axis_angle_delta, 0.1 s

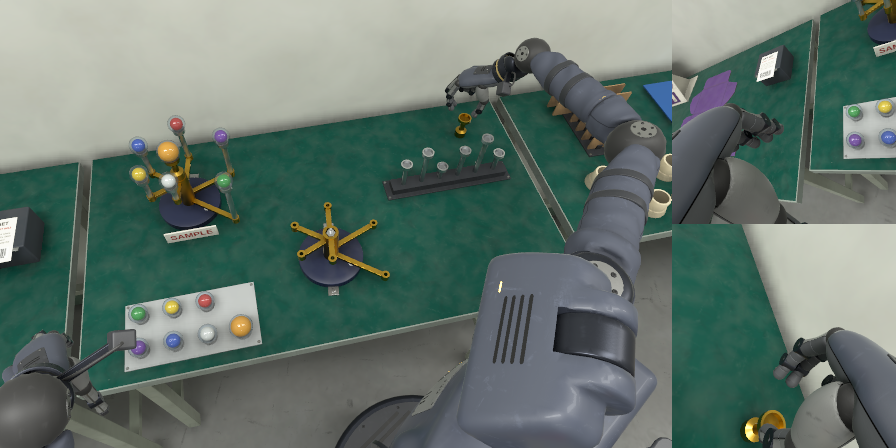R 551 -608 119, 0 1 -100, 96 29 0, 43, tips 14 18 124, 24 76 125, 7 76 125, -10 41 66, -21 39 60. L 473 382 312, 0 0 -100, -100 0 0, 96, tips 15 12 123, 21 -106 124, 4 -106 125, -13 -107 122, -28 -104 102. Base. Camera 98 242 1008, 39 -36 -85, -67 -74 1

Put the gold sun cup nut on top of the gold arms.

right position: 0.3 -2.6 -1.4; rotation: -0.29 -0.11 -0.95 1.6; gripper: 4.3; thumb: 0.0 0.0 0.0; middle: 0.0 0.0 0.0; ring: 0.0 0.0 0.0; little: 0.0 0.0 -0.1
left position: 0.0 0.0 0.0
base: 0.0 0.0 0.0
